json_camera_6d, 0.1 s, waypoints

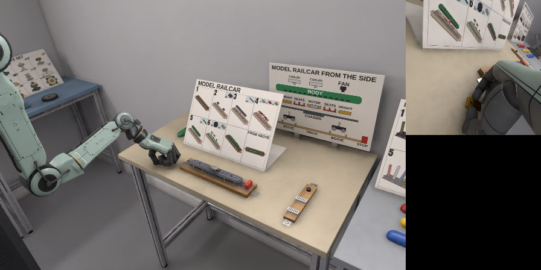R -149 126 1256, 16 85 50, 98 -8 -18, 8, tips 22 35 129, 24 73 131, 8 52 90, -13 48 80. Base. Camera 723, -12 -86 -51
{"arm": {"position": [-0.149, 0.126, 1.256], "rotation": [0.112, -0.518, 0.848, 0.981, -0.079, -0.178], "gripper": 0.008, "thumb": [0.022, 0.035, 0.129], "index": [0.024, 0.073, 0.131], "middle": [0.008, 0.052, 0.090], "ring": [-0.013, 0.048, 0.080]}, "base": [0.000, 0.000, 0.000]}

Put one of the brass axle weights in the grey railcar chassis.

{"arm": {"position": [-0.149, 0.126, 1.256], "rotation": [0.112, -0.517, 0.848, 0.981, -0.079, -0.178], "gripper": 0.000, "thumb": [0.023, 0.040, 0.127], "index": [0.025, 0.068, 0.128], "middle": [0.008, 0.052, 0.086], "ring": [-0.013, 0.048, 0.076]}, "base": [0.000, 0.000, -0.001]}
